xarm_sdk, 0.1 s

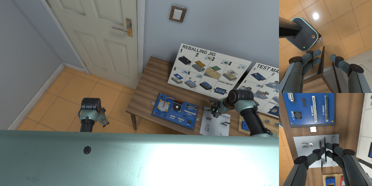R 373 -449 102, 3 -1 -100, 94 -34 4, 0, tips 0 -8 145, 12 7 146, -12 7 146. L 307 230 82, -3 3 -100, 77 64 -1, 24, tips 0 21 145, 12 -20 147, -12 -20 146. Base. Camera 113 0 872, 44 1 -90, 3 -100 0
right.set_servo_cartesian([372.7, -449.0, 102.0, 178.0, -0.2, 70.0])
right.set_gripper_position(0)
right.move_thumb(0.0, -8.1, 144.9)
right.move_index(11.5, 7.1, 146.4)
right.move_middle(-11.5, 7.1, 146.3)
left.set_servo_cartesian([306.6, 230.5, 81.9, -179.5, -2.4, 130.1])
left.set_gripper_position(161)
left.move_thumb(0.0, 20.9, 145.2)
left.move_index(11.5, -19.8, 146.6)
left.move_middle(-11.5, -20.3, 146.5)
base.move(0.0, 0.0, 0.0)

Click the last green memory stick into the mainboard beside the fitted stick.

right.set_servo_cartesian([378.9, -396.7, 100.1, 177.2, 0.0, 70.0])
right.move_thumb(0.0, 6.2, 138.0)
right.move_index(11.5, -5.8, 140.5)
right.move_middle(-11.5, -4.8, 140.5)
left.set_servo_cartesian([306.7, 230.3, 81.9, -179.6, -2.4, 130.1])
left.set_gripper_position(162)
left.move_thumb(0.0, 21.0, 145.2)
left.move_index(11.5, -20.0, 146.8)
left.move_middle(-11.5, -19.9, 146.6)
